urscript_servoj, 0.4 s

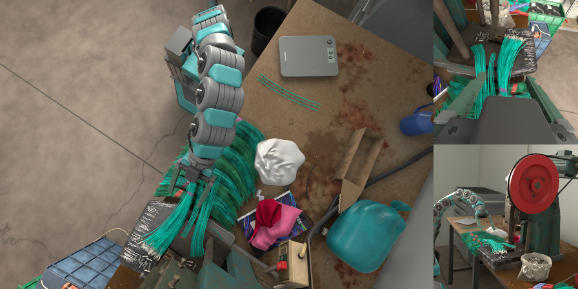R joints 38 6 7 11 -42 24 34, 355 -592 899, 8 -76 -65, -99 -11 0, 80. Torso joints 156. Camera 401 -498 1505, -9 13 -99, 84 55 0
servoj([0.6556, 0.1127, 0.1163, 0.1942, -0.7250, 0.4272, 0.5860])
rq_move(0)
set_torso([0.156])

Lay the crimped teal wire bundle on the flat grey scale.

servoj([0.6836, 0.1677, 0.1133, 0.1535, -0.7444, 0.4256, 0.6291])
rq_move(53)
